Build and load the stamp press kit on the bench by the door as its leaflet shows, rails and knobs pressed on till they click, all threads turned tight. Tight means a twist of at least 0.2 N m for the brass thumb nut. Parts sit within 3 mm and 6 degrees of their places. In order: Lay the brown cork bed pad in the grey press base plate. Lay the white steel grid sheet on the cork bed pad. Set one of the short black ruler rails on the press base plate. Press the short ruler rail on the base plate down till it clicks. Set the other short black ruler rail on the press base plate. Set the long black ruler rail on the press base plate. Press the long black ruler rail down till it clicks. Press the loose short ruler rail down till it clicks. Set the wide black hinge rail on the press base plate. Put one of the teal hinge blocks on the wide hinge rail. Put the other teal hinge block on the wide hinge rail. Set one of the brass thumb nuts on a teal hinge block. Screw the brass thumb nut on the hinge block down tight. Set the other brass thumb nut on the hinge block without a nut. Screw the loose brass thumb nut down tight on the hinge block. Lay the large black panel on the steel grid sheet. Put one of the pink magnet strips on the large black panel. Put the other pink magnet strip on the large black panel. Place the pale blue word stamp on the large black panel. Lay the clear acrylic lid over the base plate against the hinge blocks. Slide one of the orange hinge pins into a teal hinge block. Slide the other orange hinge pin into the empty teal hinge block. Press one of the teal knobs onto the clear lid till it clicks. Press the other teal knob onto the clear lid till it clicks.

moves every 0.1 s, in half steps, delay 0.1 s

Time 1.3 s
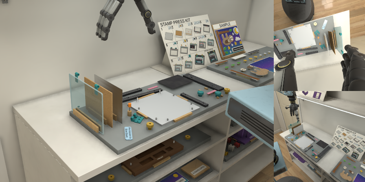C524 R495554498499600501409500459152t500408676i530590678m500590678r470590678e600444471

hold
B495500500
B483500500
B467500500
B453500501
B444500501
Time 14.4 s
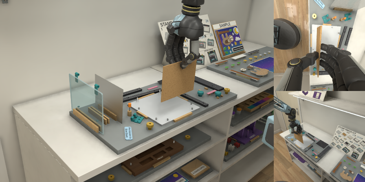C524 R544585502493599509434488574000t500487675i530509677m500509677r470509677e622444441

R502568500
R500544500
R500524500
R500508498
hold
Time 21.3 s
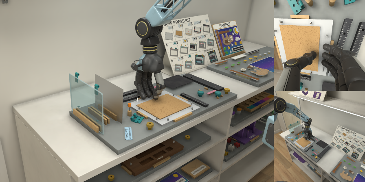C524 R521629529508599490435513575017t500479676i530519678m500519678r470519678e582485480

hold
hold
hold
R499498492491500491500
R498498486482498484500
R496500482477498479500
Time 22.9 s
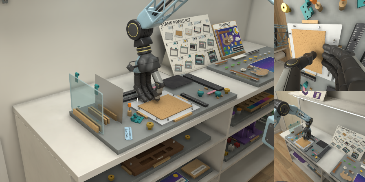C524 R521628523522594475437534570016t500479676i530518678m500518678r470519678e577493483

R502500498
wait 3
R500494500t500503500i500498500m500498500r500497500
R498484500500498500500t500503499i500499500m500499500r500499500
R490460499502492502500t500501500
R481438494502484504500t500501500r500499500
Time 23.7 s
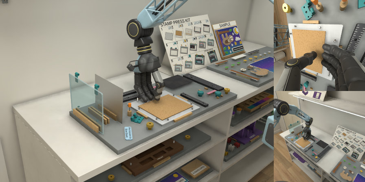C524 R522627523522594475437534570013t500481676i530518678m500517678r470518678e578492483

R470410486505472507500t500503499i500499499m500499499r500498499
R463394477507462509500t500499500i500501500m500501500r500499500
R453388468507452511500t500502499i500499500m500499500r500499500
R445396463508442515500t500504499i500498500m500498500r500498500
R432416458507430519500t500507498i500496499m500497499r500497499
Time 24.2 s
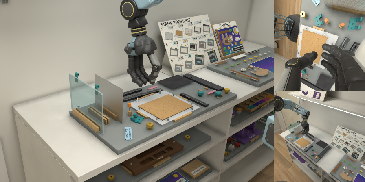C524 R514605519521597485419526553012t500482675i530517677m500517677r470517678e582480474

R425438453507420523500m500497499
R419464448503412526500t500498501i500501500m500501500r500501500
R414482447500408528500t500495502i500502501m500501501r500502501
R414496447495408527500
R417500450493412527500
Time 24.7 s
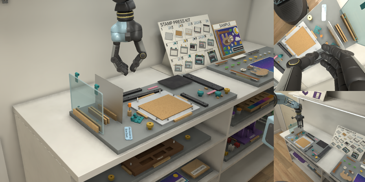C524 R497592509508600499400508496005t500486674i530515677m500515677r470515677e586472467

R430504459491428523500
R448506470490446517500
R470508484493468511500
R485508492497484506500
R498506498498494502500
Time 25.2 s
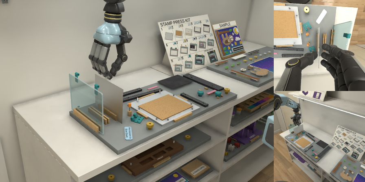C524 R478592498491599493424489436010t500482676i530516678m500516678r470516678e586476473

R500502500
hold
hold
hold
hold
R502510502
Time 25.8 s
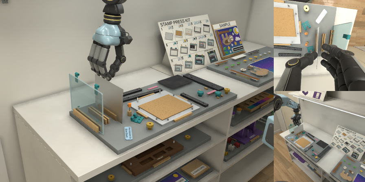C524 R478593498491599492426488434011t500482676i530516678m500516678r470516678e586477474

R502522502
R502536504498500502500
R502542502
R502536502
R500526500
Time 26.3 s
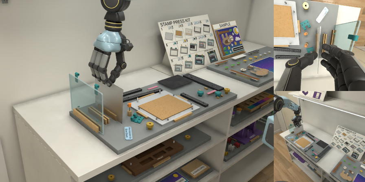C524 R478600498490599492426487434011t500482676i530516678m500516678r470516678e585479476

R500512498
hold
hold
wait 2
Rt500503500i500497500m500497500r500497500
Rt500505500i500496500m500496500r500495500
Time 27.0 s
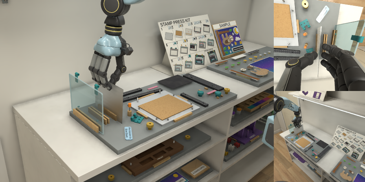C524 R478602498490599492426487434010t500482676i530516678m500516678r470516678e584480477

Ri500496500m500496500
Rt500505500i500495500m500496500r500495500
Rt500505500i500496500m500496500r500495500
Rt500505500i500495500m500496500r500495500
Rt500501500i500499500m500499500r500499500
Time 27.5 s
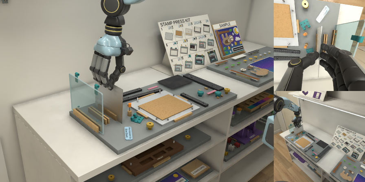C524 R478602498490599492426487434000t500488676i530511678m500511678r470510678e584480477

Rt500508496i500496498m500497498r500496497
Rt500516491i500492496m500493496r500492495
Rt500522488i500489495m500489495r500488494
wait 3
Ri500489495
R502496500
hold
hold
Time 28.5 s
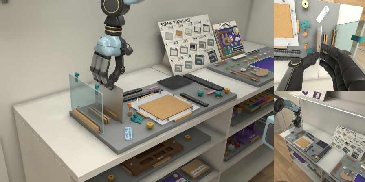C524 R478603498490599492426487434000t500490675i530509677m500509677r470509677e584480477

hold
R500492502
R500486500
R500474500
R502466500
R506448501500502500500
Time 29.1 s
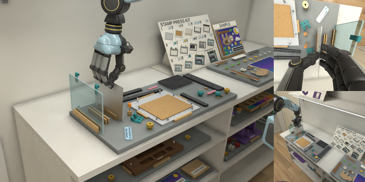C524 R478600498490599492426487434000t500490675i530509677m500509677r470509677e585479476

R512438500500506500500
R528436500500518500500
R548448500500532500500
R575466502500550500500
R595480504500562498500
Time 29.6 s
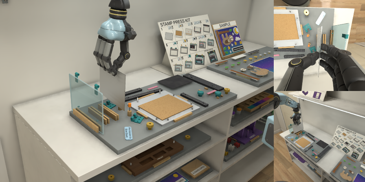C524 R483587498488599493419487443000t500490675i530509677m500509677r470509677e592471472

R609490504500570498500
R611494504500574498500
R613496501500576498500
R611498502500576498500
R611498504500574498500
